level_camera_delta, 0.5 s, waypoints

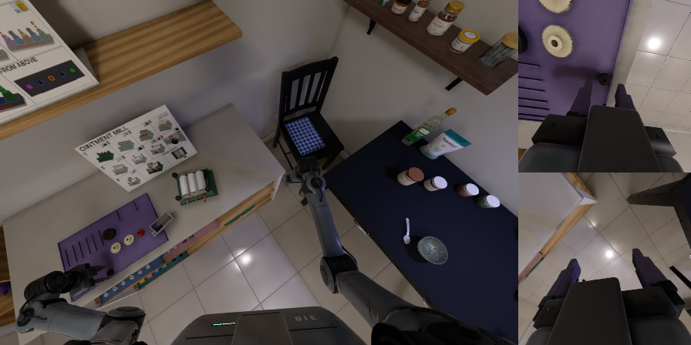R 189 823 265, 0 100 0, 100 0 6, 94. L -681 858 -141, 0 100 0, 55 0 -83, 42. Base. Camera 920, 0 93 36, 100 0 0

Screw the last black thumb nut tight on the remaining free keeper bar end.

R500500500 L500537500 B500500500
